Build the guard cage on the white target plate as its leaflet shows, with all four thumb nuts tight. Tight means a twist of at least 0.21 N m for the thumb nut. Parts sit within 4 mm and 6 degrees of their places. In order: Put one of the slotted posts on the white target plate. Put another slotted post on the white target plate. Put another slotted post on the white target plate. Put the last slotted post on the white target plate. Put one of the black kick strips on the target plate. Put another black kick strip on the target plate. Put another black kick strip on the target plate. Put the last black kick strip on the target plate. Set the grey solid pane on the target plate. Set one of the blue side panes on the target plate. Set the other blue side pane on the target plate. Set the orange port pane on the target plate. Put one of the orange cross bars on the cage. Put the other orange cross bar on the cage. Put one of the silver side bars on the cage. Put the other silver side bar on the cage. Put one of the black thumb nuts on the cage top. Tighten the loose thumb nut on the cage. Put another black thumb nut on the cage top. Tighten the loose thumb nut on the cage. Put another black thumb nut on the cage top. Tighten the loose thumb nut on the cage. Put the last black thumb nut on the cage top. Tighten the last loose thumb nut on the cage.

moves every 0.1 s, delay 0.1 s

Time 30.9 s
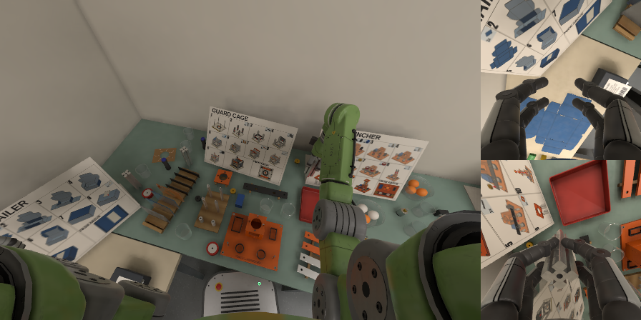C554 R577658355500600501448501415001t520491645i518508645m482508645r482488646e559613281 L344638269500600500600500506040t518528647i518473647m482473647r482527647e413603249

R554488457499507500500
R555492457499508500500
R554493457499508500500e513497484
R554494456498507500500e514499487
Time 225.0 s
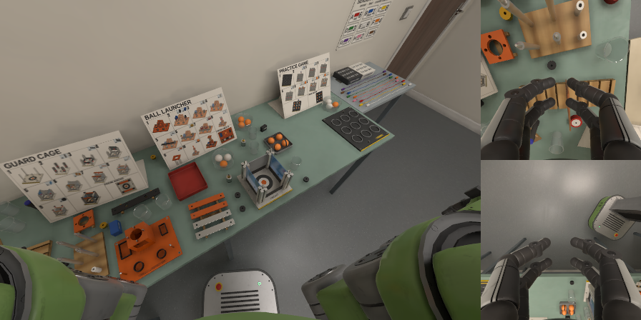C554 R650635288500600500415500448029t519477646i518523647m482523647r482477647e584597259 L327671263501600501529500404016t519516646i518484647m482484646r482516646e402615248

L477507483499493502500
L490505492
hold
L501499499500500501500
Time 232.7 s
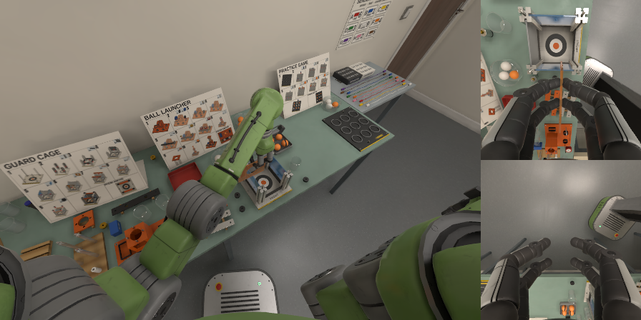C554 R650635288500600500415500448029t519477646i518523647m482523647r482477647e583597259 L520641347499600499550500413000t519507646i518494646m482493645r482507646e480594284

Re501500501 L547494506501499499500m500530481e531487515
L528497504
L512501502
L502515499
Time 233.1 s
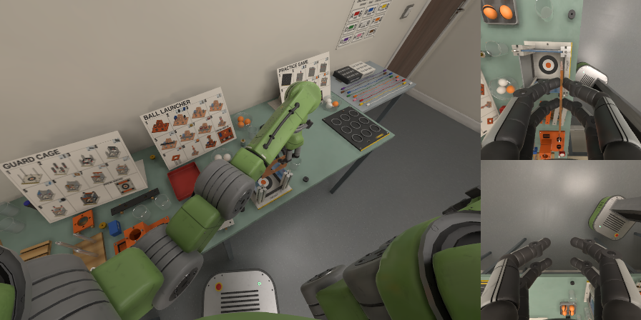C554 R650635288500600500415500448029t519477646i518523647m482523647r482477647e582597259 L540638350499600499551500414000t519507646i518494646m482493645r482507646e492587291

L499524499
L498525499501500499500
L499518499
L499510499
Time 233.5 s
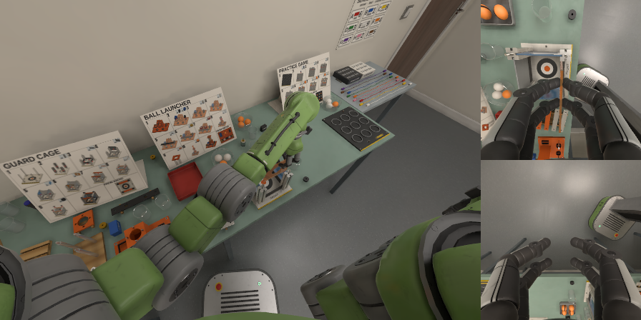C554 R650634288500600500415500448029t519477646i518523647m482523647r482477647e582597259 L542646350499600499551500414000t519507646i518494646m482493645r482507646e493592291

hold
hold
hold
L499499498
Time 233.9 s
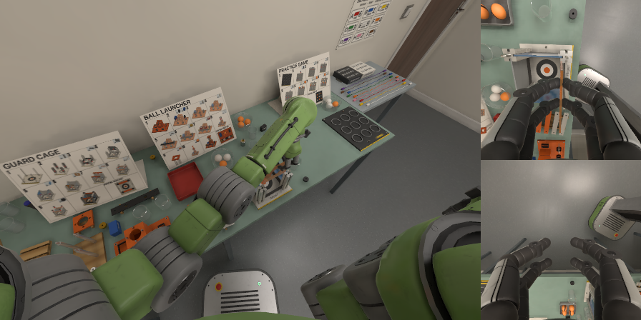C554 R650635288500600500415500448029t519477646i518523647m482523647r482477647e582597259 L542650350500600500551500414000t519507646i518494646m482493645r482507646e492594290

hold
L499499498
L498499498
hold
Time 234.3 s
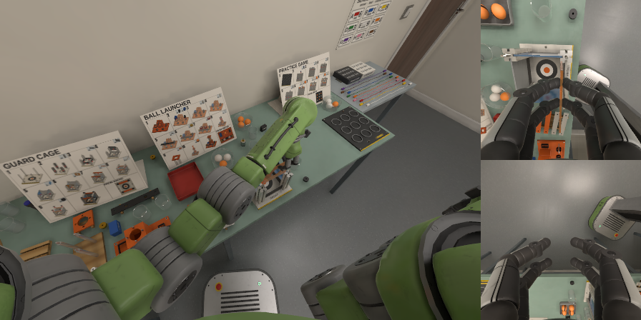C554 R650635288500600500415500448029t519477646i518523647m482523647r482477647e582597259 L542650350500600500551500414000t519507646i518494646m482493645r482507646e493594290

hold
hold
L499499497
L500500495
L501500494
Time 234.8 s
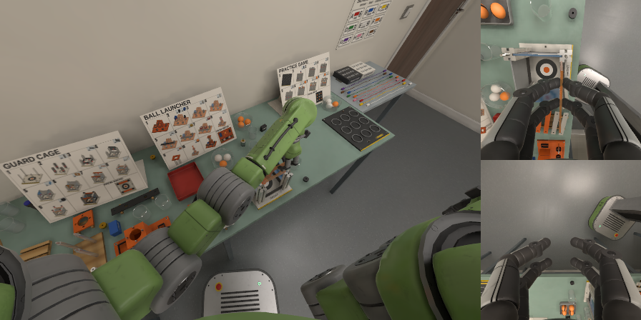C554 R650635288500600500415500448029t519477646i518523647m482523647r482477647e582597259 L542650349500600500551500414000t519507646i518494646m482493645r482507646e492594290

L502500494
L502501494500500499500
L501502495
L500503497
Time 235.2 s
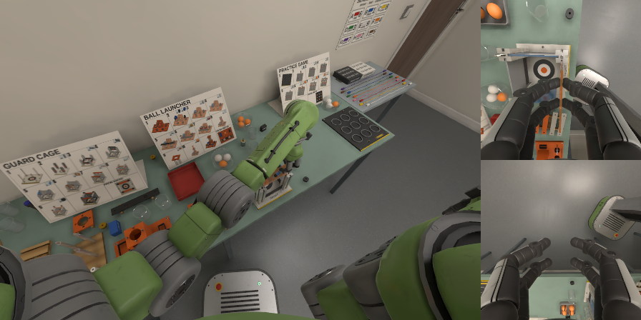C554 R650635288500600500415500448029t519477646i518523647m482523647r482477647e582597259 L543651347501600500551500414000t519507646i518494646m482493645r482507646e492595289

L499504499
L498504499
L498504498
L499504498
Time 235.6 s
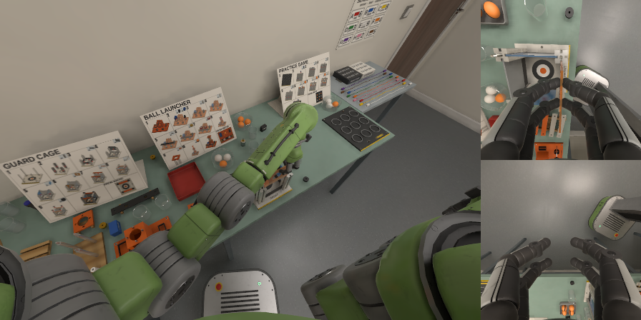C554 R650635288500600500415500448029t519477646i518523647m482523647r482477647e582597259 L543653347501600500551500414000t519507646i518494646m482493645r482507646e492596288

L499503499
L499501499
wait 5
L498499499
hold
hold
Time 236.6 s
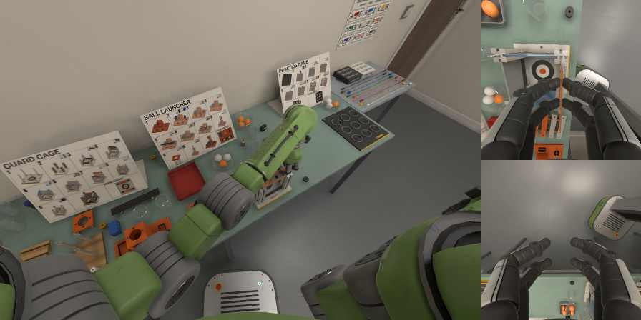C554 R650635288500600500415500448029t519477646i518523647m482523647r482477647e582597259 L543654347501600500551500414000t519507646i518494646m482493645r482507646e492597288

hold
L499504498
L499511498
L499522499
